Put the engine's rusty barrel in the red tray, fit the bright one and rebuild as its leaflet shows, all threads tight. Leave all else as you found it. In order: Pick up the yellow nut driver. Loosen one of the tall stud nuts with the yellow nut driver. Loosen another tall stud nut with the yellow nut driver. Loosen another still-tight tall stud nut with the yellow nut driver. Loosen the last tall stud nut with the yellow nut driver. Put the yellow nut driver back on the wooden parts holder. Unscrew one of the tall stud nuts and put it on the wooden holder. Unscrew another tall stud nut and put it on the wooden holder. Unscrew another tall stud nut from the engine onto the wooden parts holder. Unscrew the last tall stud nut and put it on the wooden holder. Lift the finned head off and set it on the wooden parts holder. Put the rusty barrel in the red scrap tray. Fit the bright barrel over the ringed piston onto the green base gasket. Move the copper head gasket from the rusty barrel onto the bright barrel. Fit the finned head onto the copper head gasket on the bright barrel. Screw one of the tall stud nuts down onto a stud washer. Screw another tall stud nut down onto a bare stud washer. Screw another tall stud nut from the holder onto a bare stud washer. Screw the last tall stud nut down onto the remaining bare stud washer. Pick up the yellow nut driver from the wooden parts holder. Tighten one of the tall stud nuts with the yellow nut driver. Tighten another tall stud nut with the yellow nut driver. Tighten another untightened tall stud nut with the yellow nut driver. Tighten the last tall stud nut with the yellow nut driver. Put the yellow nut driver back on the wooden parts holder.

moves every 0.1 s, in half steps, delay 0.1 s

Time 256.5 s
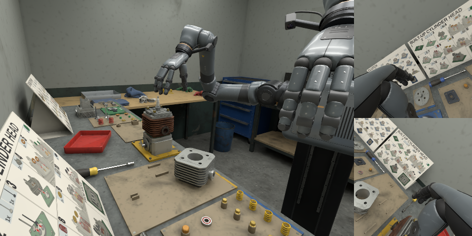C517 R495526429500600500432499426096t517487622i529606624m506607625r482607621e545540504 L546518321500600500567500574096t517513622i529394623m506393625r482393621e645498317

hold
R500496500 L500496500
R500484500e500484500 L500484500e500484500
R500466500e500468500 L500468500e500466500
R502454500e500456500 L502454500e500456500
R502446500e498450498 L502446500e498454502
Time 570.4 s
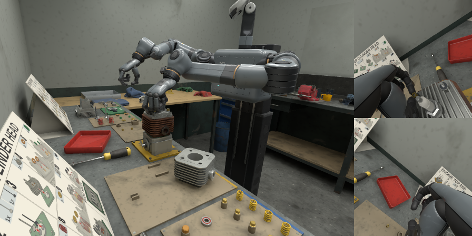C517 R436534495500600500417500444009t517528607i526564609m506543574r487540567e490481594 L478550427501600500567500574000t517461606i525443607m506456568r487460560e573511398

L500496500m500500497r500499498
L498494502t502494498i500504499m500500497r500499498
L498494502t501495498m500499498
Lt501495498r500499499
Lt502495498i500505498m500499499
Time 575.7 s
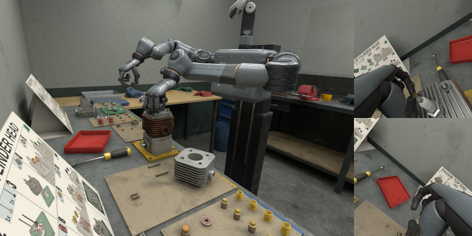C517 R436534495500600500417500444009t517528607i526564609m506543574r487540567e490481594 L478550427500600500567500574000t517459606i525445608m506456568r487460560e573509397

L498494502m500500497r500499498
Li500505498m500500497r500499498
L498492504
Lt502495498m500499498r500499499
hold
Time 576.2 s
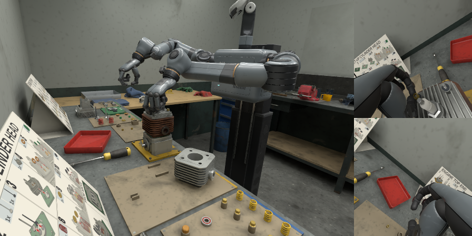C517 R436534495500600500417500444009t517528607i526564609m506543574r487540567e490481594 L478550426501600500567499575000t517458606i525445608m506455564r487459557e573509397

Lt502495498i500505497r500499499
Lr500499499
L500500502500500500500
hold
Lt502497499i500505498
hold
L500500502500500500500
Lt502496498i500506497
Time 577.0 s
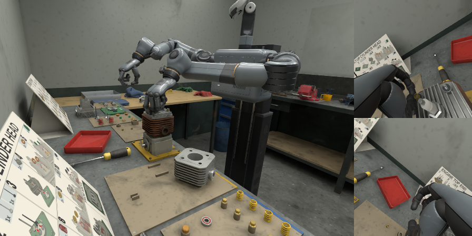C517 R436534495500600500417500444009t517528607i526564609m506543574r487540567e490481594 L478550426500600500566500575000t517455606i525446608m506455563r486458556e573509397

L500500502
hold
Li500505497
Lt501498499i500503498m500500501r500500501
Lt500505500i500498499m500501505r500501504
Lt500513502i501492500m500499507r500501505
Lt500515503i501490501m500501509r500503507
Lt501513502m500501507r500501507
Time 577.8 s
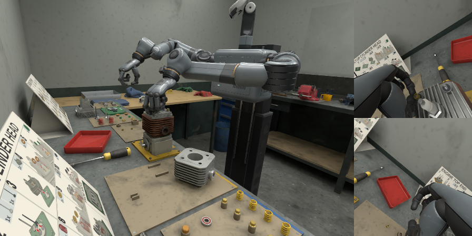C517 R436534495500600500417500444009t517528607i526564609m506543574r487540567e490481594 L478550426501600500566499575000t516463607i525442608m506455569r487459561e573509397

Lt500505500i500497501
hold
Li500501500
Lt501499500
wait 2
Re500512500 L495494506500506502500
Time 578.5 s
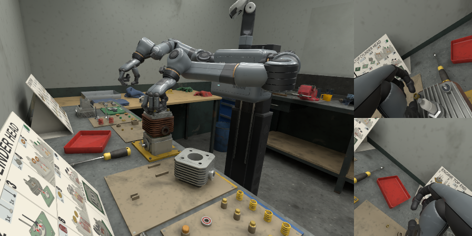C517 R436534495500600500417500444009t517528607i526564609m506543574r487540567e490481594 L478550426501600500566500575007t517470608i525437609m506456575r487459567e573509397

L491490513500516502500
L491492511500548500500
L494496502500580500500
L498500498500596500500
L500500496500600502500e547492480
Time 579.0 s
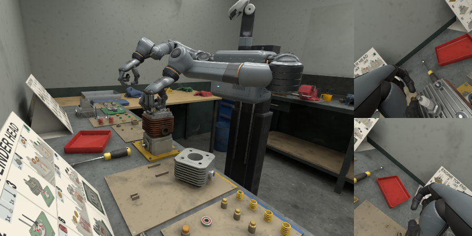C517 R436534496500600500417500444009t517528607i526564609m506543574r487540567e490482594 L476548428501600500592500540007t518470608i525437609m506456575r487459567e580510394

L498500498502600502500
L494500500502600502500
L494498502502600500500
L494498502502600500500
L496498502502600500500
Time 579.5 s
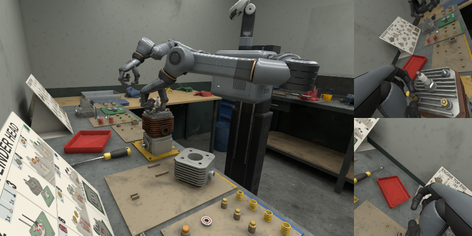C517 R436534495500600500417500444009t517528607i526564609m506543574r487540567e490482594 L475548428501600499587499450007t518470608i525437609m506456575r487459567e580508394

L498500504502592502500
L499498506502558502500
L500498504502522500500
hold
hold
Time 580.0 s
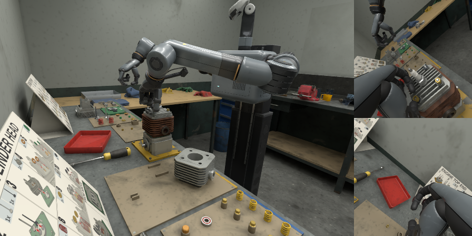C517 R436534495500600500417500444009t517528607i526564609m506543574r487540567e490482594 L474548429499600501548501412007t518470608i525437609m506456575r487459567e572510398

hold
hold
hold
L498500500
hold
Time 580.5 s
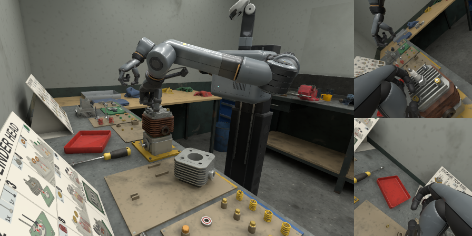C517 R436534495500600500417500444009t517528607i526564609m506543574r487540567e490482594 L475548429500600501548501412007t518470608i525437609m506456575r487459567e571510398

hold
L504502498498500498500t500499500i500503500
L508506495t500496500i500505500
Li500505500
L504502498500498500500i500505500
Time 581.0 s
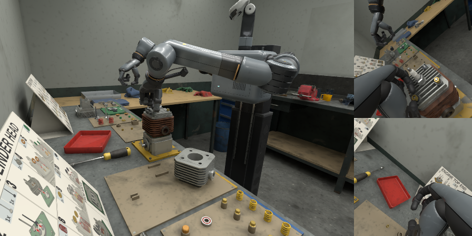C517 R436534495500600500417500444009t517528607i526564609m506543574r487540567e490482594 L475549428500600500548500412003t518468608i525441609m506456575r487459567e572510398

Lt500497500i500500499
Li500500499
Lt500497500
L500500500500498500500t500496500
L500498500500496500500
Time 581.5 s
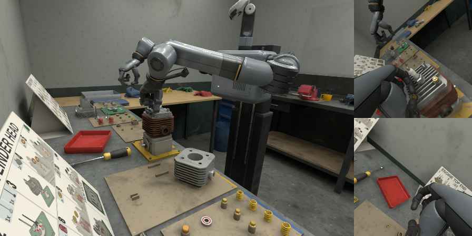C517 R436534495500600500417500444009t517528607i526564609m506543574r487540567e490482594 L475549428500600500550500413000t518464608i525441609m506456575r487459567e572510398

L500498500500490500500t500499499i500502499
L500500498500456500500t501496497i500506497m500500498r500500498
L502500496500420500500t501493495i499509495m500500497r500500497e556486471
L504500496500406502500t501492496m500500497
L506500496500406502500i499509496m500500497r500500497
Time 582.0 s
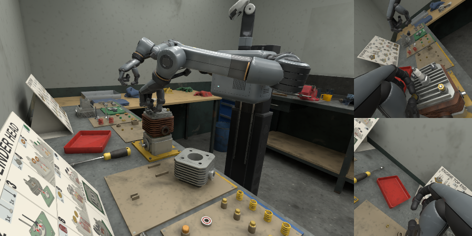C517 R436534495500600500417500444009t517528607i526564609m506543574r487540567e490482594 L476549428501600500585499448000t517463607i525442609m506456572r487459564e582508393

L506500498500404500500m500500497r500500497
L504500498500402500500i499509495m500500497r500500497
L504502498500402500500m500500497r500500497
L504502498500400500500
L502502500500400500500m500500497r500499497
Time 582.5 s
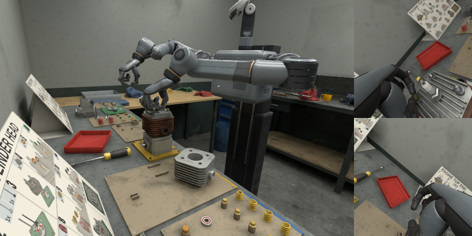C517 R436534496500600500417500444009t517528607i526564609m506543574r487540567e490482594 L477549428501600501593499536000t517463607i525442609m506456567r487459560e581508393

L502500500498406500500e442498527
L502500498498438500500
Lm500499498r500499499
hold
hold
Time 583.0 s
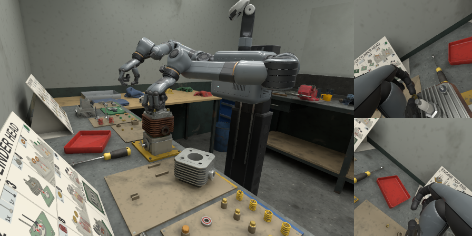C517 R436534496500600500417500444009t517528607i526564609m506543574r487540567e490483594 L477549428499600500568500573000t516463607i525443609m506455564r487458557e573508397

L498502496500504498500t502493497i499506496
L498502494500512498500t501497499i500502499
L496502494500546500500t500501500i500499500
L496502494502580500500i500498500
L496502494502596498500t500502500i500497500e558494475
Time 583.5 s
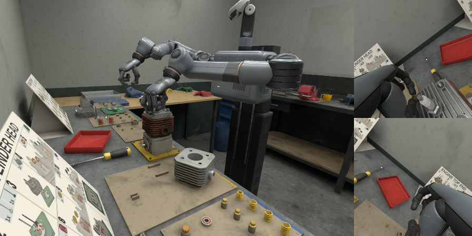C517 R436534496500600500417500444009t517528607i526564609m506543574r487540567e490483594 L477549428500600500588500548000t516465608i525442609m506455564r486458557e579508394

L496502494500600500500t500502500i500497500
L496500498500600502500t500504499i500497500
L496498502502600500500t500503500m500501504r500501504
L496496502502600500500i500498500m500500506r500501505
L494496502502600502500m500500506r500501505
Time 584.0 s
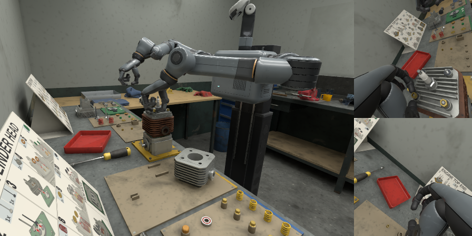C517 R436534495500600500417500444009t517528607i526564609m506543574r487540567e490482594 L476549427501600499591498459005t516469607i525438609m506456567r487459560e583506392

L496498502502600502500t501501500m500500504r500501503
L496498504502594502500m500501504r500501503
L499496506502560502500r500501503
L498496504502522500500m500500502r500500502
Lm500500501
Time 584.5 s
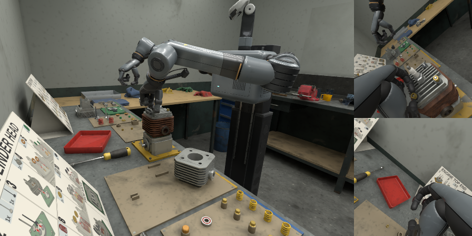C517 R436535495500600500417500444009t517528607i526564609m506543574r487540567e490482594 L475549428500600500549500413006t517470607i525437609m506457573r487460565e572509398

L502498500m500500501r500500501
Lm500500501r500500501
hold
L500500502t500496500i500505500r500500501
L500500504m500500501
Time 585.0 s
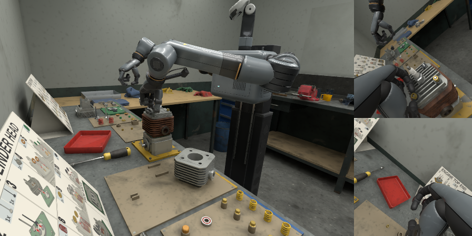C517 R436534495500600500417500444009t517528607i526564609m506543574r487540567e490482594 L475549428500600500549500413005t517469607i525438609m506457574r487460566e572509398

Lt500496500i500505500
Li500499500
Lt500498500
Lt500497500
L502500500500498500500t500500499i500503499m500500499r500500499
Lt501499498i500506498m500500497r500500497
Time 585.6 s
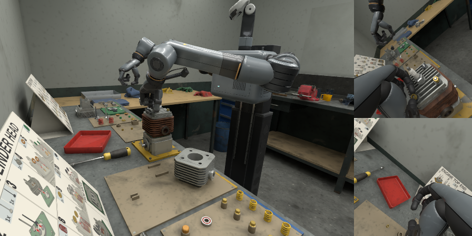C517 R436534495500600500417500444009t517528607i526564609m506543574r487540567e490482594 L475549428500600500549500413000t517464607i525440609m506457575r487460567e572509398

L500500500500498500500t501500499i500504499
L500500500500496500500i500503499m500500497r500500497
L502500498500474500500t500498500m500500497r500500497
L501500494500436500500m500500497r500500497e550484474
Re500500500 L503500494500412500500i500503499m500500497r500500497
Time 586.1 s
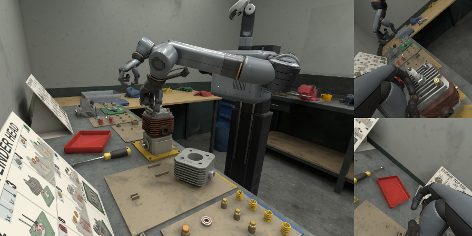C517 R436534495500600500417500444009t517528607i526564609m506543574r487540567e490483594 L475549428501600500563499422000t517465607i525442608m506456570r487460562e577508395

Re500496502 L506500496500406500500t500498499m500500497r500499498e550480478
L504500498500406502500t501497499i500505498m500500497r500499498
L504502498500406502500m500500497r500499498
L504502498500404500500t501496499i500506497r500499498
L504502500500402500500m500499498r500499498
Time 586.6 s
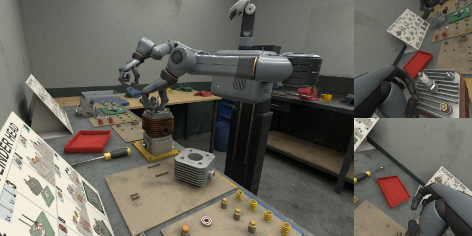C517 R436534495500600500417500444009t517528607i526564609m506543574r487540567e490482594 L476549427501600500600499498000t517464606i525443609m506456566r487459559e584505392

L504502500498402500500t501495498i500507497
L502502500498402500500m500499498r500499499
L502502500498416500500e446500527
L500502500498454500500
hold
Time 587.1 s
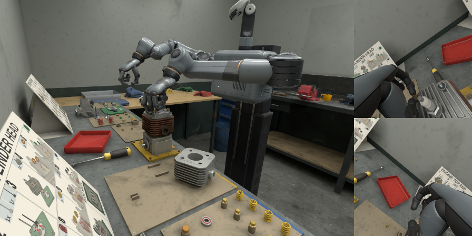C517 R436534496500600500417500444009t517528607i526564609m506543574r487540567e490482594 L477549428499600500569500573000t517464607i525444609m506455563r486457557e573505397

hold
hold
L500502498500504498500t501496499i500503498
L500502498500514498500t500499500i500501500
L498502498500554500500t500501500i500499500
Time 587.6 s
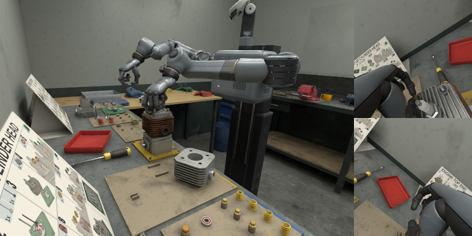C517 R436534495500600500417500444009t517528607i526564609m506543574r487540567e490482594 L477549428500600500568500573000t516465607i525444609m506455563r486457557e573505397

L496502496502594500500t500502500i500498500
L498502496502610500500t500502500i500497500e558490473
L498500498500606502500t500503500i500497500e543478482
L496496500500574504500i500496500
L496496502502532502500
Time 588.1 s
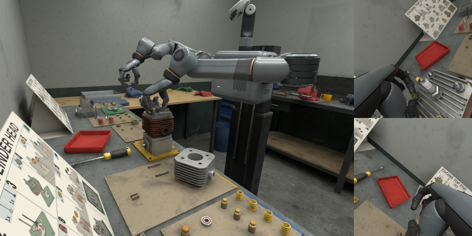C517 R436534495500600500417500444009t517528607i526564609m506543574r487540567e490482594 L476549427500600499600500498004t516468607i525440609m506455563r486457557e585503392

Lm500501503r500501503
Lt501501500m500500506r500501505
Lm500499507r500501505
Lt501501501m500500506r500501505
Lm500500505r500501505
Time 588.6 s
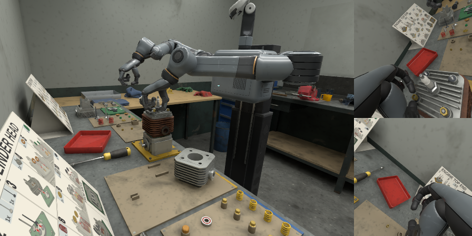C517 R436534495500600500417500444009t517528607i526564609m506543574r487540567e490482594 L476549427500600500600500491007t517470607i525438609m506455569r487458562e585503392

L502500502m500501504r500501504
hold
hold
L500500500500528500500m500500501
L498500500500552500500
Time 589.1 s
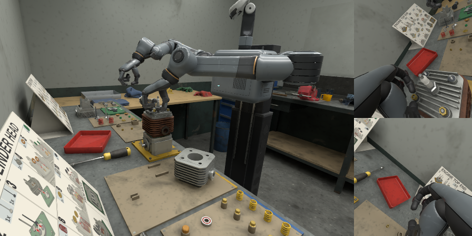C517 R436534495500600500417500444009t517528607i526564609m506543574r487540567e490482594 L476549428500600500599500488007t517470608i525438609m506456574r487460566e585503392

L498500500500540502500
hold
hold
hold
Lt500495500i500505500
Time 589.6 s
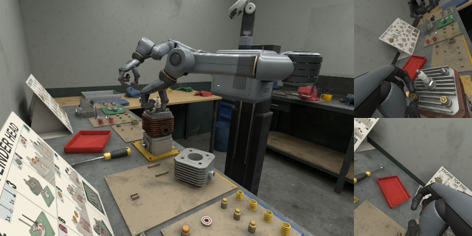C517 R436534495500600500417500444009t517528607i526564609m506543574r487540567e490482594 L476549428500600500594500465007t517470608i525438609m506456575r487460566e585503392

hold
Li500505500
Lt500497500i500500499
L500500500500498498500
Lt500500499i500499500
